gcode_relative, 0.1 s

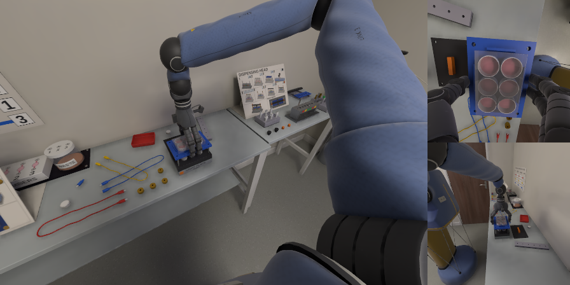R 664 -143 126, -1 -1 -100, -99 -12 1, 118, tips 0 -71 178, 15 70 179, -15 69 179. Base. Camera 134 -38 591, 69 -29 -66, -39 -92 0

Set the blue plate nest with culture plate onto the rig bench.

G91 G1 X0.5 Y-3.7 Z6.3 A0.0 B0.0 C0.0 S103.5
